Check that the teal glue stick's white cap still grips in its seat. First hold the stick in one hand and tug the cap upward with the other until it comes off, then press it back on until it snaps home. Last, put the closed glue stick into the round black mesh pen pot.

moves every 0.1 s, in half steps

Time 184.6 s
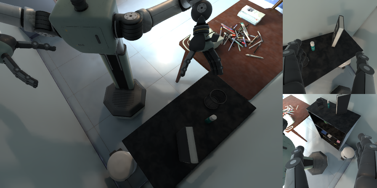C567 R404598327574566487483500401126t500425645i523574647m500574647r477574647e296574394 L550626332501552415401488492126t500576645i523426647m500426647r477426647e549632454

R497498503 L497498503
Li500498499r500498499
Li500490495r500490495
L499498503i500486493r500486493
Li500480489r500480489
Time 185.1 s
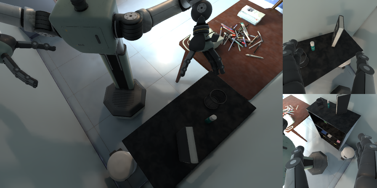C567 R404598327574566487483500401126t500425645i523574647m500574647r477574647e296574394 L550626332501552415401488492126t500576645i523416642m500426647r477416642e549632454

Li500485491r500485491
Li500487491r500487491
Li500491493r500491493
hold
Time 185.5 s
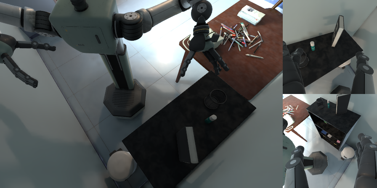C567 R404598327574566487483500401126t500425645i523574647m500574647r477574647e296574394 L550626332501552415401488492126t500576645i523399631m500426647r477399631e549632454

hold
Ri500503499r500503499
Ri500511495r500511495
Ri500517491r500517491
Ri500521487r500521487
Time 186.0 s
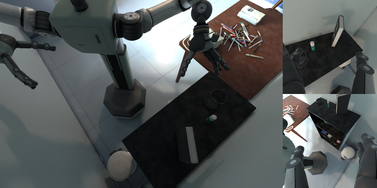C567 R404598327574566487483500401126t500425645i523583643m500574647r477583643e296574394 L550626332501552415401488492126t500576645i523398630m500426647r477398630e549632454

Ri500517489r500517489
Ri500511492r500511492
Ri500507494r500507494
Ri500504496r500504496
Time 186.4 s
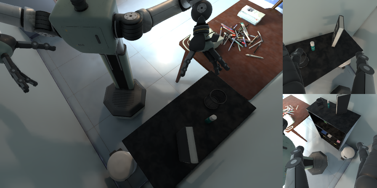C567 R404598327574566487483500401126t500424645i523600632m500574647r477600632e296574394 L550626332501552415401488492126t500576645i523398630m500426647r477398630e549632454

hold
Rt500504500m500496500 L499498503499498503500t500496500m500504500
Rt500507500m500493500 L501500502500496504500t500493500m500508500
Rt500510500m500490500 L502504499500492511500t500490500m500510500
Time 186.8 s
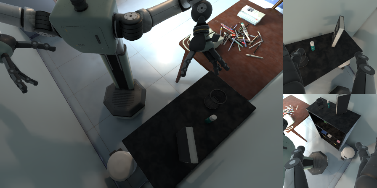C567 R404598327574566487483500401124t500428645i523602629m500570647r477602629e296574394 L550626332501552415401486490124t500572645i523398630m500430647r477398630e549632454

Rt500511500m500490500 L504508498500486520500t500489500m500510500
Rt500509500m500490500 L507510497501482526500t500491500m500510500
Rt500508499m500490499 L509510496501480528500t500492500m500511500
Rt500506499m500489499 L508512494502478530500t500494500m500511500
